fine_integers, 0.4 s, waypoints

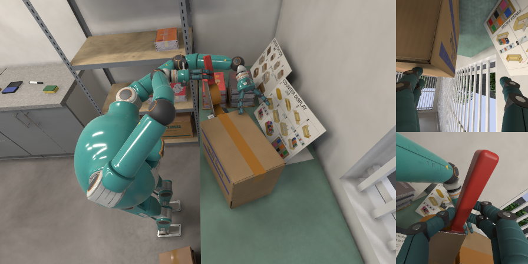R 436 257 445, 99 5 -15, 14 -70 70, 17, tips 0 -18 145, 12 20 147, -12 13 146. L 641 148 313, 22 -83 -51, 96 28 -4, 126, tips 0 75 145, 12 -74 147, -12 -74 147. Base. Camera 376 -539 1015, -2 63 -78, 99 -7 -9
43601,25688,44458,18974,8544,16695,1746,0,-1814,14504,1151,2008,14744,-1152,1274,14576,64144,14824,31340,13061,17918,-7915,12610,0,7516,14540,1151,-7393,14650,-1151,-7366,14688,0,0,0

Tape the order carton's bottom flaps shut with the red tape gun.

44060,24565,43016,19002,8531,16504,232,0,747,13287,1152,-686,13516,-1151,-24,13977,64305,14831,29999,13314,17838,-7429,11703,0,7519,14508,1151,-6235,15036,-1151,-7357,14695,11,3,-2
